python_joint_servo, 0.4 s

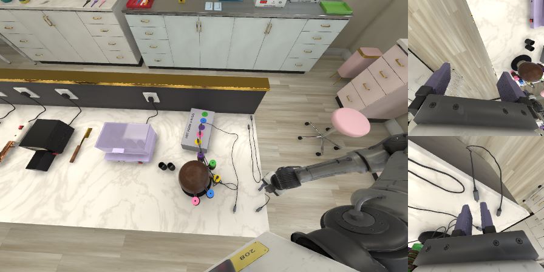R joints 23 82 -94 132 29 -48 -31, 142 -349 82, -3 11 -99, -97 -23 0, 20. L joints 32 113 -27 128 109 -84 51, 300 470 480, 0 0 -100, 42 -91 0, 94. Torso joints 573. Base. Head -26 64. Camera 216 -27 821, 40 -19 -90, -44 -90 0
right.servo_j([0.408, 1.424, -1.639, 2.310, 0.501, -0.833, -0.535])
right.gripper.move(0.020)
left.servo_j([0.559, 1.966, -0.467, 2.237, 1.910, -1.461, 0.889])
left.gripper.move(0.094)
torso.move(0.573)
base.move(0.000, 0.000, 0.000)
head.move(-0.452, 1.116)

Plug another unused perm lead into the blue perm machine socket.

right.servo_j([0.395, 1.401, -1.640, 2.269, 0.488, -0.812, -0.521])
